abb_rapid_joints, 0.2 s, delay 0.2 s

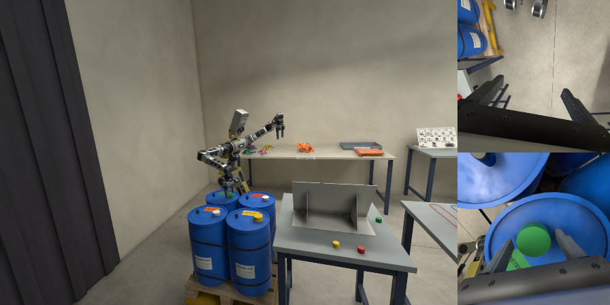R joints 60 96 -78 96 -89 72 -1, 317 -539 29, 0 0 -100, 2 -100 0, 80. L joints 122 28 -87 69 -68 116 -133, 469 168 386, 0 0 -100, 0 100 0, 110. Torso joints 413. Base. Camera 1247 -1788 712, -58 79 -21, 82 57 -8
T_ROB_R: MoveAbsJ [59.7,96.1,-77.8,96.2,-88.9,71.6,-1.0], vmax, fine, tool0;
T_ROB_R: g_MoveTo 80.0;
T_ROB_L: MoveAbsJ [122.0,27.6,-87.2,68.9,-68.3,115.8,-133.0], vmax, fine, tool0;
T_ROB_L: g_MoveTo 110.0;
Set_torso [413.2];
Set_base [0.0,0.0,0.0];

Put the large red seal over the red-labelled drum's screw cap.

T_ROB_R: MoveAbsJ [60.9,97.0,-75.7,97.1,-88.4,74.9,-1.0], vmax, fine, tool0;
T_ROB_L: MoveAbsJ [122.0,27.7,-87.2,69.0,-68.3,115.8,-133.0], vmax, fine, tool0;
Set_base [0.1,0.0,0.0];
